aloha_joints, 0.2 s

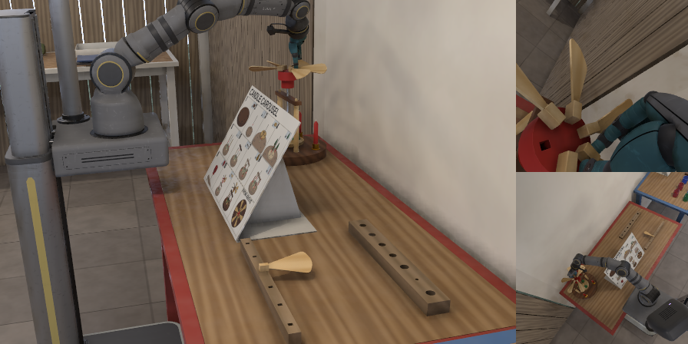R joints 10 52 42 53 -3 58 -57, 612 188 283, 5 -2 -100, 36 93 0, 2, tips 13 29 104, 13 50 105, 6 38 53. Torso joints 594. Base. Camera 36 -1557 594, 23 91 -34, 97 -25 -2
[0.172, 0.912, 0.730, 0.929, -0.057, 1.017, -0.999, 0.03, 0.013, 0.029, 0.104, 0.013, 0.050, 0.105, 0.006, 0.038, 0.053, 0.594, 0.000, 0.000, 0.000]

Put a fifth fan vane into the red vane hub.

[0.172, 0.913, 0.730, 0.929, -0.057, 1.017, -0.999, 0.07, 0.013, 0.027, 0.104, 0.013, 0.053, 0.105, 0.006, 0.038, 0.053, 0.594, 0.000, 0.000, 0.000]
